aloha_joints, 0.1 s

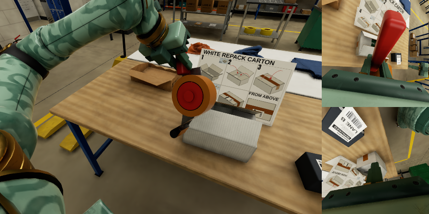R joints 90 41 -77 69 142 -96 -36, 588 -207 234, 0 56 -83, -100 0 0, 0. L joints 90 67 -56 125 109 -95 -78, 492 251 373, 61 -26 -75, 13 -90 42, 22. Torso joints 329. Base. Head 38 41. Camera 136 52 573, 59 46 -66, 61 -79 0
[1.572, 1.163, -0.978, 2.181, 1.903, -1.665, -1.356, 0.20, 1.574, 0.722, -1.351, 1.203, 2.474, -1.673, -0.623, 0.00, 0.329, 0.000, 0.000, 0.000, 0.662, 0.716]

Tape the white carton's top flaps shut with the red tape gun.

[1.439, 1.156, -0.942, 2.162, 1.547, -1.439, -1.285, 0.00, 1.574, 0.724, -1.351, 1.208, 2.474, -1.673, -0.622, 0.00, 0.329, 0.000, 0.000, 0.000, 0.661, 0.716]
